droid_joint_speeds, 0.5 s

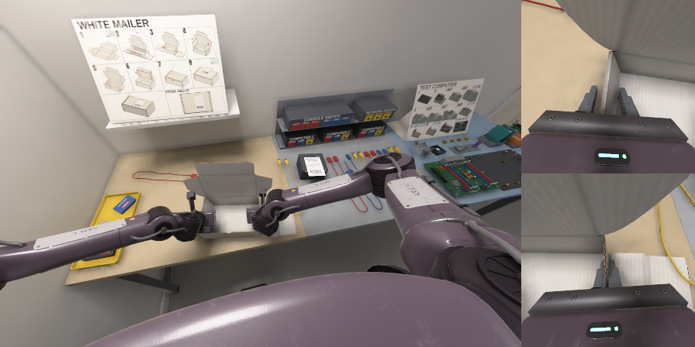R joints 64 33 -109 106 -39 -65 146, 457 -88 19, 62 -5 -78, -9 -100 -1, 3. L joints 64 48 -106 109 -26 -50 117, 478 131 28, 57 -8 -82, -13 -99 0, 40. Torso joints 835. Base. Camera 125 -17 690, 61 -14 -78, -22 -98 0

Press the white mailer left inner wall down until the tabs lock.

[0.00, 0.00, 0.01, 0.00, -0.01, 0.00, 0.00, 0.97, -0.01, 0.00, -0.01, -0.02, 0.02, 0.03, -0.02, 0.72, -0.001, 0.000, 0.000, 0.000]
